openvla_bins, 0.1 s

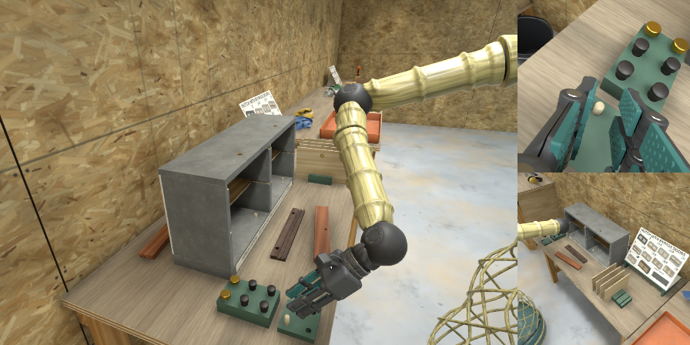R 92 293 662, -69 65 32, 3 -42 91, 25. Base. Camera 632, -1 -91 -42

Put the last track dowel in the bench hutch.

123 132 130 128 128 128 56 128 128 128
